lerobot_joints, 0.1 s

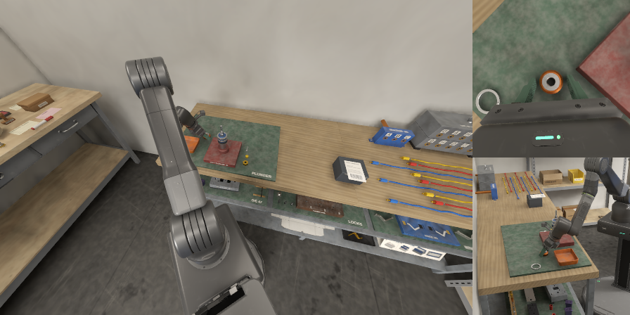R joints 5 61 80 -47 42 -66, 645 -208 29, 6 -50 -87, -99 -12 0, 63. Torso joints 532. Base. Camera -99 -36 708, 56 -29 -77, -46 -89 0
{"j1.pos": 5.2, "j2.pos": 60.9, "j3.pos": 80.1, "j4.pos": -46.6, "j5.pos": 42.3, "j6.pos": -66.0, "grip.pos": 57, "t1.pos": 531.6, "forward.pos": 0.0, "left.pos": 0.0, "turn_left.pos": 0.0}

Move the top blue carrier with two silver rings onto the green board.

{"j1.pos": 3.0, "j2.pos": 57.6, "j3.pos": 81.4, "j4.pos": -44.6, "j5.pos": 44.6, "j6.pos": -66.6, "grip.pos": 60, "t1.pos": 531.8, "forward.pos": 0.1, "left.pos": 0.1, "turn_left.pos": 0.0}
